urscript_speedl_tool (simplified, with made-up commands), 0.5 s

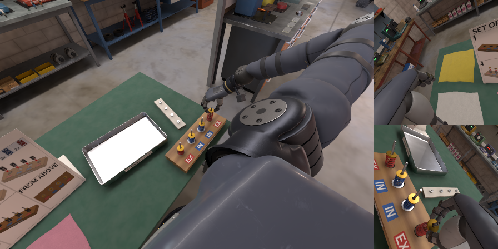R 119 564 483, 0 100 -1, -100 0 8, 21, tips 15 27 125, 24 63 125, 6 63 126, -10 43 56, -22 42 51. L -605 333 -295, 0 100 0, 100 0 -9, 96, tips 15 12 123, 21 -106 124, 4 -106 125, -13 -107 122, -28 -104 102. Base. Head -50 55. Camera 674, 0 82 57, 100 0 0

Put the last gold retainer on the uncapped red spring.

right: speedl(in_tool([0.000, 0.001, 0.024, 0.00, 0.00, 0.00]), a=5)
right: rq_move(236)
right: set_thumb([-0.001, -0.002, 0.000])
right: set_index([0.000, 0.000, 0.000])
right: set_middle([0.002, 0.002, 0.001])
right: set_ring([0.000, 0.000, 0.000])
right: set_little([0.000, 0.000, 0.000])
left: speedl(in_tool([0.000, 0.000, 0.000, 0.00, 0.00, 0.00]), a=5)
left: rq_move(0)
left: set_thumb([0.000, 0.000, 0.000])
left: set_index([0.000, 0.000, 0.000])
left: set_middle([0.000, 0.000, 0.000])
left: set_ring([0.000, 0.000, 0.000])
left: set_little([0.000, 0.000, 0.000])
set_base([0.000, 0.000, 0.000])
set_head([0.00, 0.00])
